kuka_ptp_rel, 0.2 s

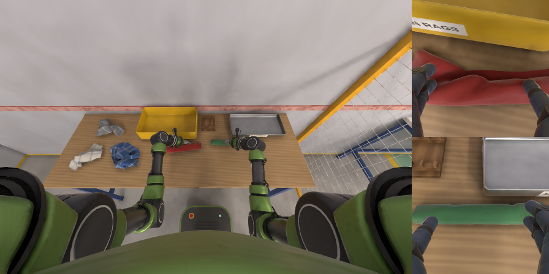R joints 5 -5 105 44 -74 62, 569 -182 100, 64 -1 -77, 7 -99 7, 118, tips 0 -68 146, 12 67 147, -12 67 147. L joints 3 2 95 39 -78 80, 563 184 51, 37 5 -93, 7 -100 -3, 118, tips 0 68 146, 12 -67 147, -12 -68 147. Torso joints 740. Base. Head 0 58. Camera 102 0 881, 53 0 -85, 0 -100 0

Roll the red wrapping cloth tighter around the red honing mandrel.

R: GRIP(117.7)
L: PTP_REL {A1 -0.22, A2 0.00, A3 -1.37, A4 -0.22, A5 1.15, A6 -0.71}
L: GRIP(118.2)
